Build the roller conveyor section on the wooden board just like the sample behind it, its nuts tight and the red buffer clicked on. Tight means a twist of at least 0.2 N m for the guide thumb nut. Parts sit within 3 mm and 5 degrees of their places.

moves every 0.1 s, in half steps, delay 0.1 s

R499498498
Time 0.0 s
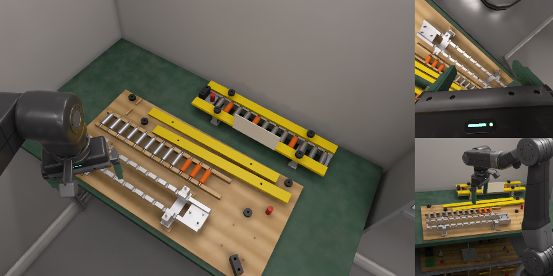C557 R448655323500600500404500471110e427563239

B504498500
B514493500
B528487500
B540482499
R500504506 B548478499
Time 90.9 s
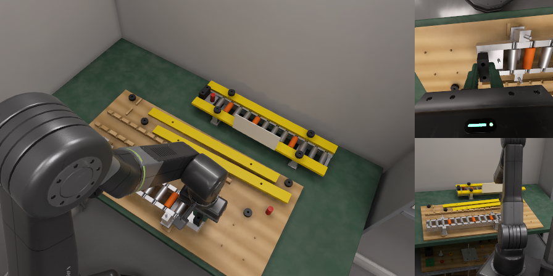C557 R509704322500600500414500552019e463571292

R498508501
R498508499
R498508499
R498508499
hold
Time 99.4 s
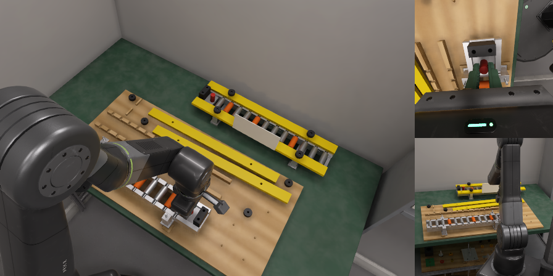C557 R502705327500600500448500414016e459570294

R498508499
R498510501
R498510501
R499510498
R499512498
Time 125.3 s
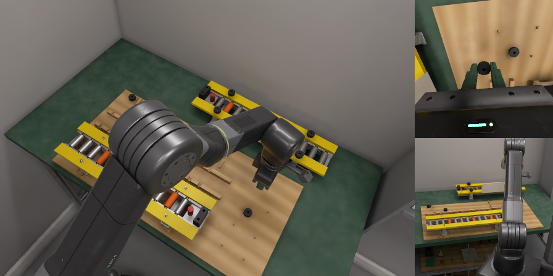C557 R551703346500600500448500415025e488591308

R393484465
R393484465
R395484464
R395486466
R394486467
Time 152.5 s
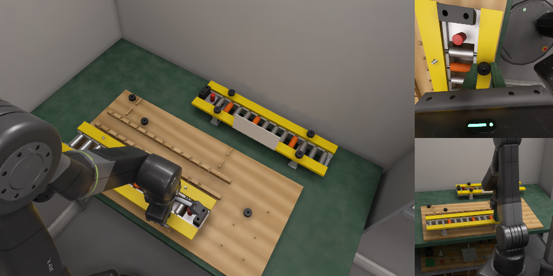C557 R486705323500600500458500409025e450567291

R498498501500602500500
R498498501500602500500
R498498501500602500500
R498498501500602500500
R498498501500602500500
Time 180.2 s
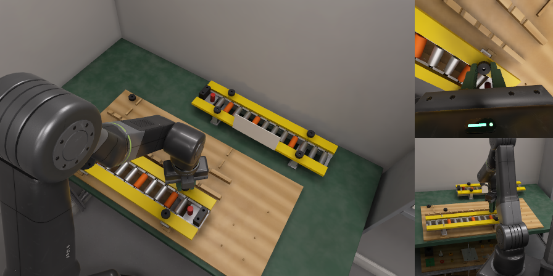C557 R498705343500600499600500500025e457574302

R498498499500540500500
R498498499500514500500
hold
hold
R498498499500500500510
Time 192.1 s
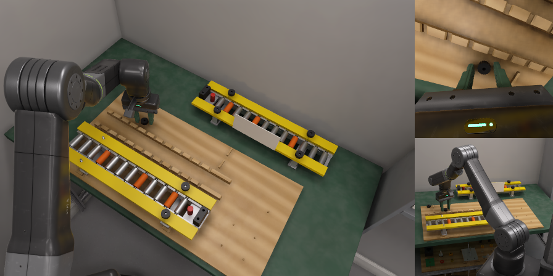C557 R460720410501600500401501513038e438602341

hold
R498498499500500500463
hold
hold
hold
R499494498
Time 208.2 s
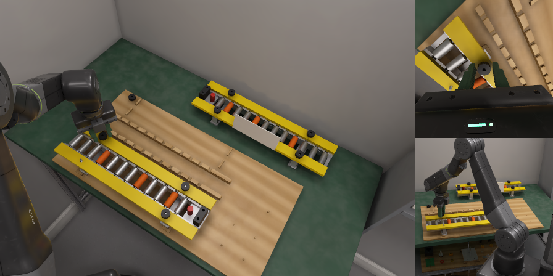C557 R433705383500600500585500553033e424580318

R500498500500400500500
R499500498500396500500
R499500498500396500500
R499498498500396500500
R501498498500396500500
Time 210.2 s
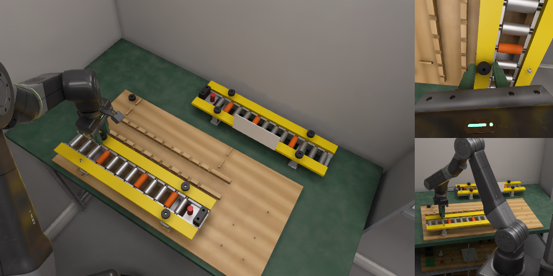C557 R433705383500600500485500401033e424580319

R499498498502396499500
R499498498502396499500
R499498498500396500500
R500498500500396500500
R500500500500402500500
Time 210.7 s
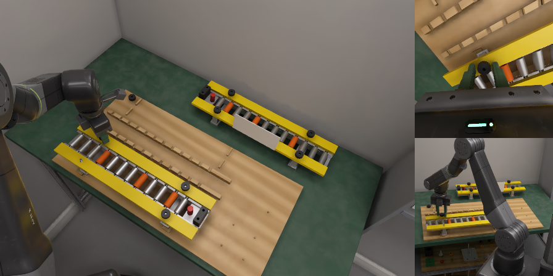C557 R433705383500600500574500433033e424580318

R499500498500416500500
R499498498500438500500
R499498498500468500500
hold
hold
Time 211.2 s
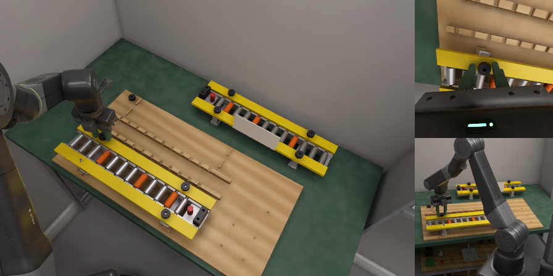C557 R432705384500600500597500474033e424580319

R501498498500500500467
hold
hold
hold
hold
hold
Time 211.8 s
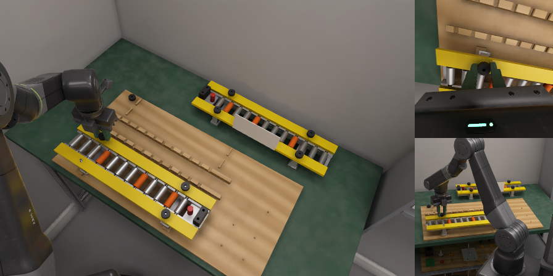C557 R433705383500600500597500474025e424580319

R499498498500502500500
R499500498500524500500
R499500498500552500500
R499500498500578500500
R499500498500594500500
R498500499500602500500
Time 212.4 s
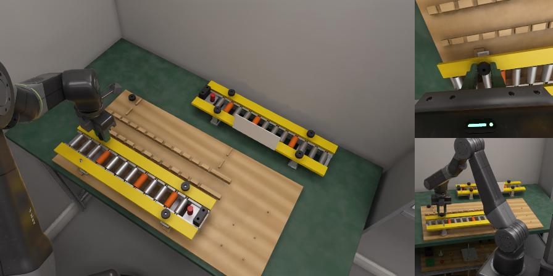C557 R433705383500600500569500428025e424580319

R498500499500604500500
R498500499502604499500
R498500499502604499500
R498500499500604500500
R498500499500604500500
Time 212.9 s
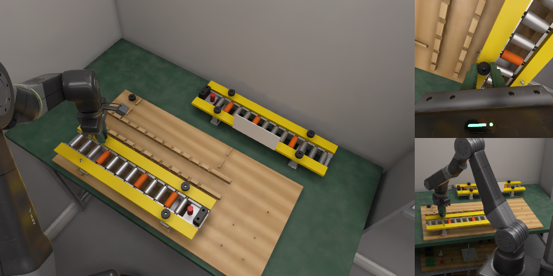C557 R433705383500600500488500401025e424580319

R498500499500604500500
R498500501500604500500
R498500501500604500500
R498500501500606500500
R498500501502606499500
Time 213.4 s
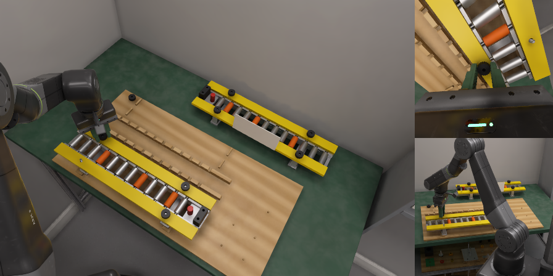C557 R433705383500600500411500455025e424580319

R498500501502604499500
R498500501502604499500
R500500500502604499500
R500500500502604499500
R500500500500604500500
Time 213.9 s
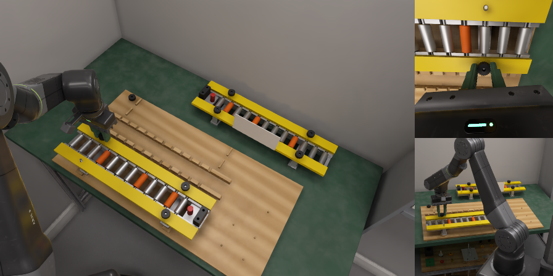C557 R433705383500600500419500559025e424580319

R500500500500604500500
R500500500500604500500
R500500500500604500500
R500500500499604498500
R500500500499604498500
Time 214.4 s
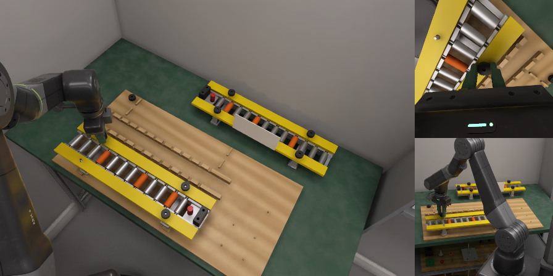C557 R433705383500600500504500600025e424580319

R499500498500606500500
R499500498500606500500
R499500498500604500500
R499500498500592500500
R499500498500574500500
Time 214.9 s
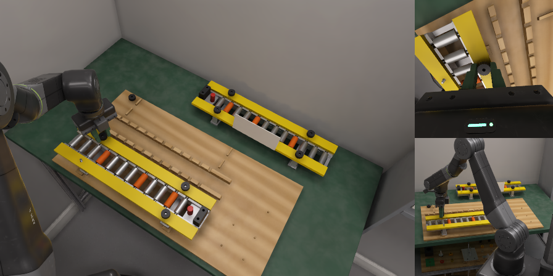C557 R433705383500600500580500560025e424580319

R499500498500546500500
R499500498500518500500
hold
hold
R499500498500500500510
R499500498500500500509
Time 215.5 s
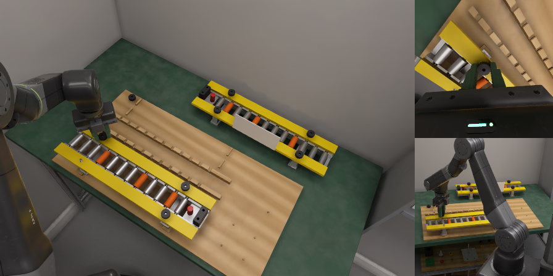C557 R433705383500600500594500535025e424580319

hold
hold
R499498498500488500500
R499498498500462500500
R499498498500436500500
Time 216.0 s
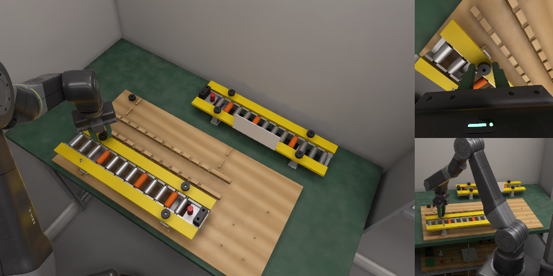C557 R432705383500600500588500547033e424580319

R499498498500414500500
R501498498500400500500
R501498498500396500500
R499500498500396500500
R499500498500396500500
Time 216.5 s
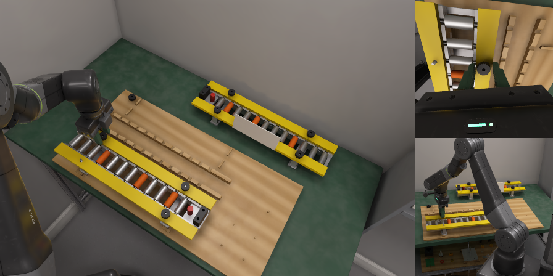C557 R433705383500600500527500596033e424580319

R499498498500396500500
R499498498500396500500
R499498498500396500500
R499498498500396500500
R499498498500396500500
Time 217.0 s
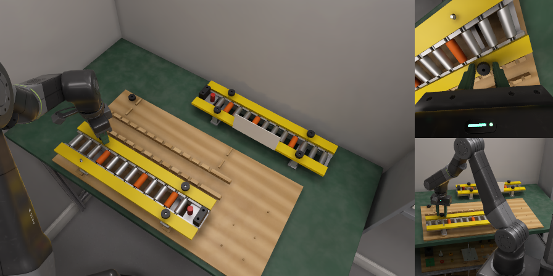C557 R433705383500600500427500568033e424580319

R499500498500396500500
R500500500500396500500
R500498500500396500500
R499498498500396500500
R501498498500394500500
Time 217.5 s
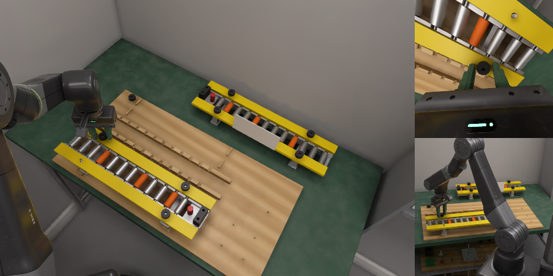C557 R432705383500600500403500477033e424580319

R501498498500394500500
R499498498500396500500
R499498498500396500500
R499500498500396500500
R499500498500396500500
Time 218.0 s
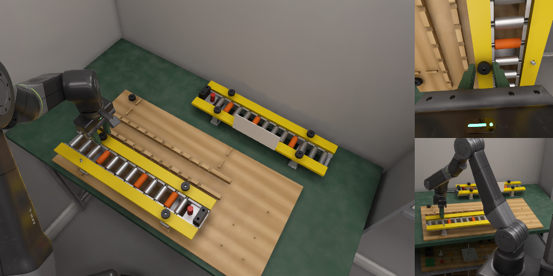C557 R433705383500600500466500406033e424580319

R499498498500396500500
R499498498500396500500
R499498498502396499500
R499498498502396499500
R499498498500396500500
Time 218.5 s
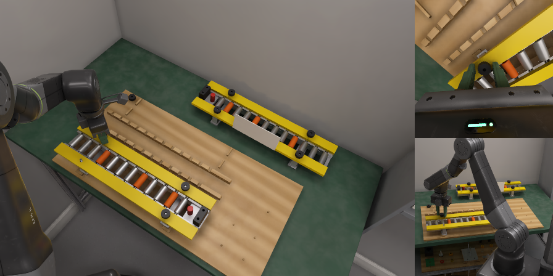C557 R433705383500600500552500414033e424580319

R499500498500402500500
R501500498500416500500
R501498498500438500500
R499498498500468500500
hold
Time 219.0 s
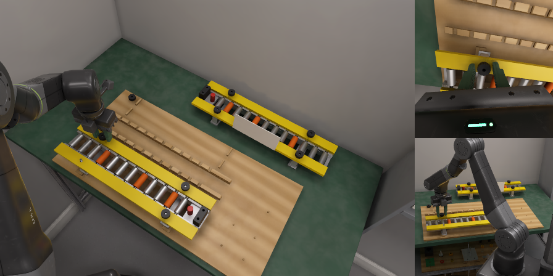C557 R433705383500600500596500473033e424580319

hold
R499498498500500500467
hold
hold
hold
R499498498500502500500
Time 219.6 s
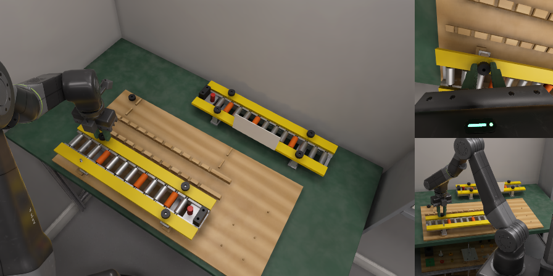C557 R433705383500600499597500474024e424580319

R499498498500524500500
R499498498500554500500
R499498498500580500500
R499498498502596499500
R499498498502604499500
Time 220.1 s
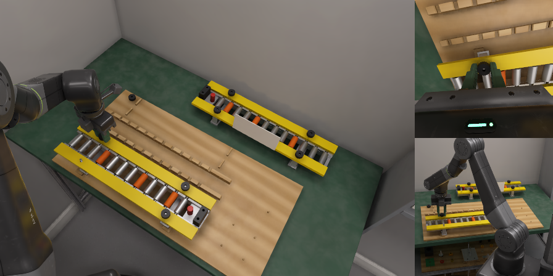C557 R433705383500600500569500427024e424580319

R499498498500606500500
R499498498500606500500
R499498498500606500500
R499498498500608500500
R499498498500608500500
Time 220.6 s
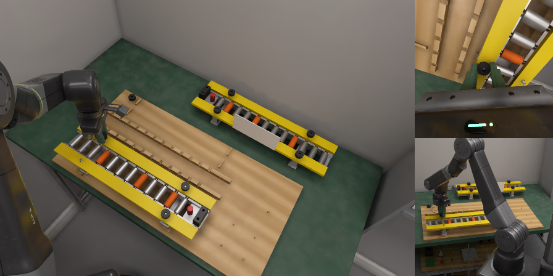C557 R433705383500600500485500401024e424580319

R499498498500606500500
R500498500500606500500
R500498500500608500500
R500498500500608500500
R500498500500606500500
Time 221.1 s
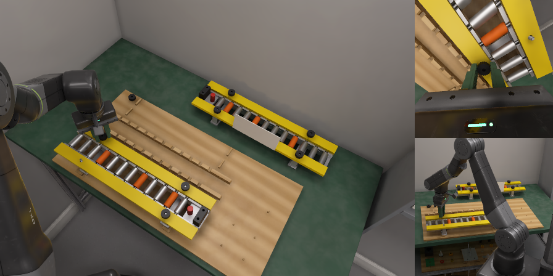C557 R433705383500600500405500470024e424580319

R500498500500606500500
R500498500499606498500
R500498500499606498500
R500498500500608500500
R500498500500608500500
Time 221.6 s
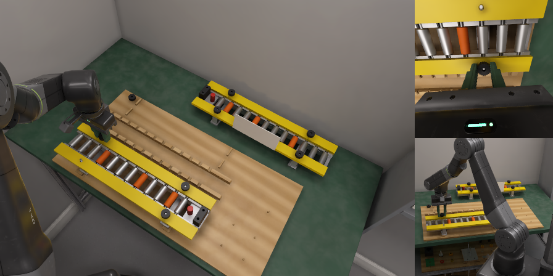C557 R433705383500600500424500565024e424580319

R500498500500606500500
R500498500500606500500
R500498500499594498500
R499498498499576498500
R499498498500554500500
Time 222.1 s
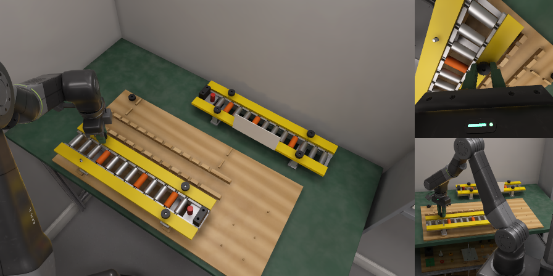C557 R433705383500600500496500600025e424580319

R499498498500536500500
R499498498500522500500
hold
hold
R499498498500502500513
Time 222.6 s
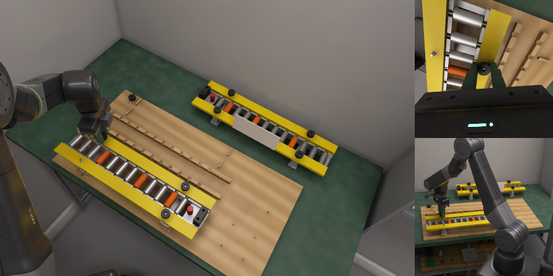C557 R433705383500600500518500598025e424580319

hold
hold
hold
hold
R502486499
R503468503
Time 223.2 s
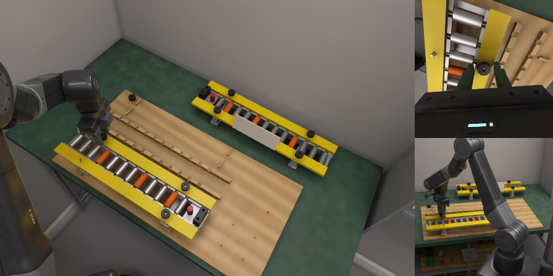C557 R432705383500600499518501598038e424580318

R506452521
R512444544
R519464569
R524494589
R524514597
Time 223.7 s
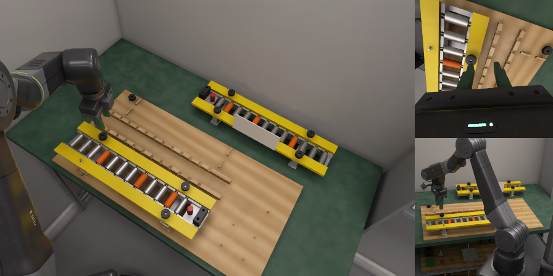C557 R436694395500600499518501598038e426584323

R526520596
R526522596
R526522596
R525530593
R521538585
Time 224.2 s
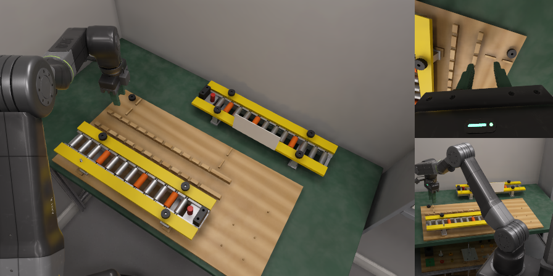C557 R442700420500600499518501598038e429599339

R515546564
R511548541
R506540521
R502530508
R500516500
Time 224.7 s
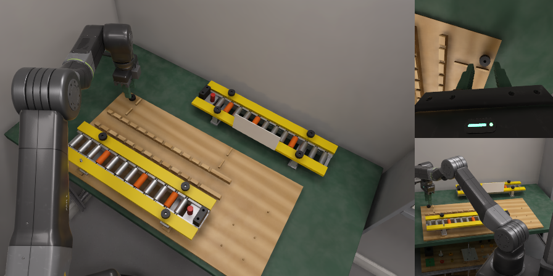C557 R446712436500600499518501598038e431619352

hold
hold
hold
hold
R499512496
R499526496
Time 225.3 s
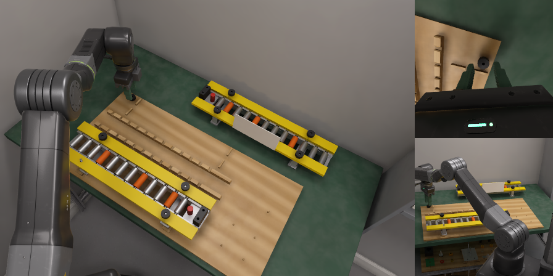C557 R446715436500600499518501598038e431620352

R499528498
R499522498
R499512496
hold
hold
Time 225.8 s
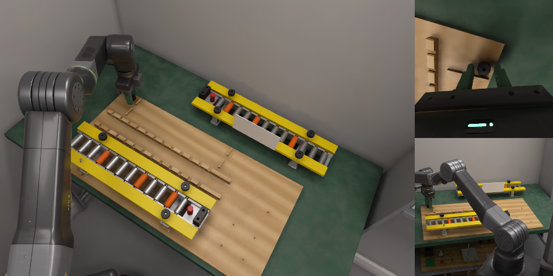C557 R446720436500600499518501598038e431622353

R498498499502500499462
hold
hold
hold
R499494498500498500500
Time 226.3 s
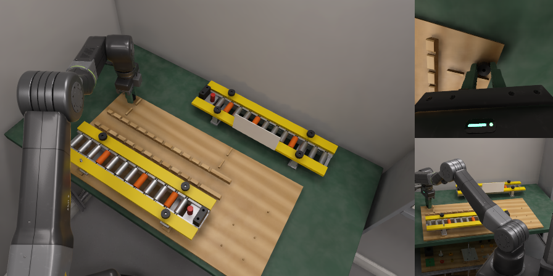C557 R446720436500600500518500598025e431622353

R499480498500492500500
R498462494500484500500
R494444485500462500500
R488434472500440500500
R482438455500430500500
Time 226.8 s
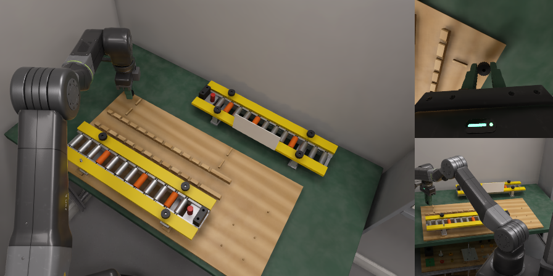C557 R445709433500600500490500599025e430613349

R478452442500426500500
R473466431498424501500
R469478425498424501500
R467484426500424500500
R469484425500424500500
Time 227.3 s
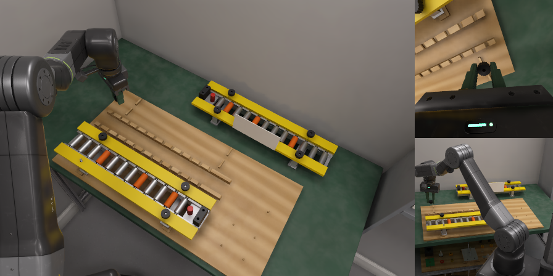C557 R438701415500600501427500568025e427595336

R469484424500424500500
R469486424500424500500
R469486425498424499500
R469484425498424499500
R471484425500424500500
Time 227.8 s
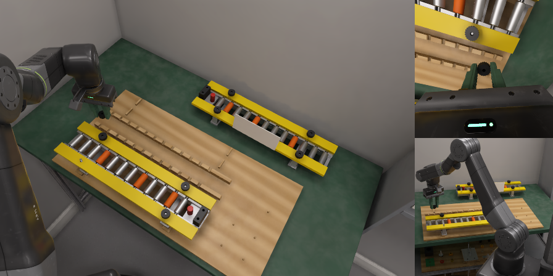C557 R430697395500600500400500503025e423582321

R471486423500424500500
R471486423498424501500
R469486425498424501500
R470490427500424500500
R470496427500428500500
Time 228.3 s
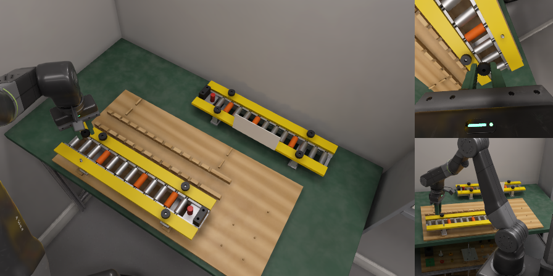C557 R422694375500600500424500435025e420573306

R475510438500438500500
R483522453498450501500
R490526472498466501500
R496522486500482500500
R499514496
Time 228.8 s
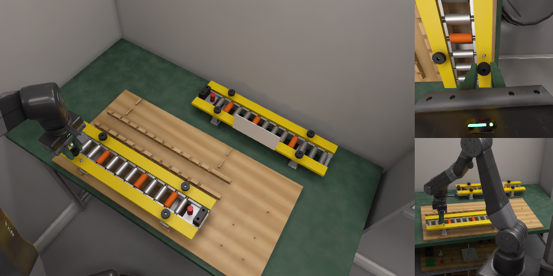C557 R417699364500600500455500411025e419571302

R499504498
hold
hold
R509500494
R516502491
R515510494
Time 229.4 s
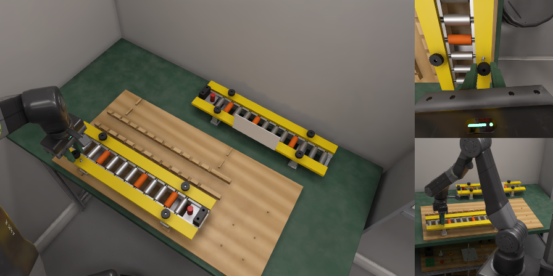C557 R419700363500600500456500410025e419571303

R509516495
R503516497
R501512498
R499510498
R499506498
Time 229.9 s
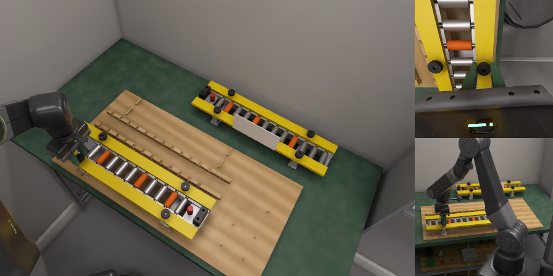C557 R420704363500600500456500410025e419573306

R499502498
hold
hold
R500500500500528500500
R500500500500560500500
R500500500502584499500
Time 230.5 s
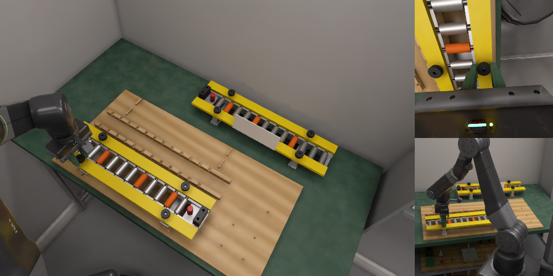C557 R420705363500600500438500422025e419573306

R500500500502598499500
R500500500500606500500
R500500500500606500500
R500500500502606499500
R500500500502606499500
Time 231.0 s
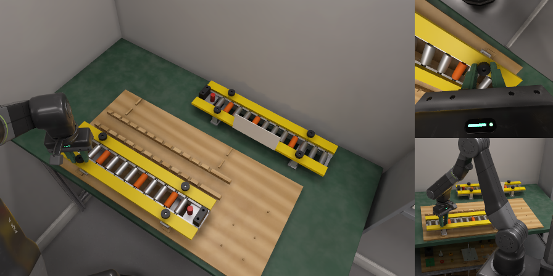C557 R420705363500600500400500508025e419573306

R500500500500606500500
R500500500500606500500
R500500500500608500500
R500500500500608500500
R502500499500606500500
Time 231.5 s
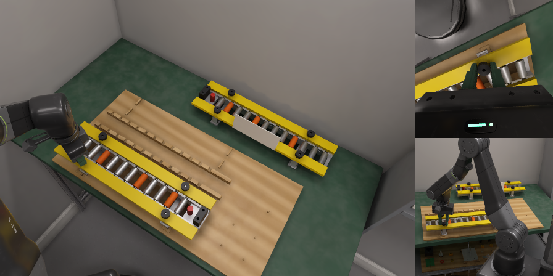C557 R420705363500600500445500584025e419573306

R502500499500606500500
R502498499500606500500
R502498499500606500500
R501498498500606500500
R501498498500604500500
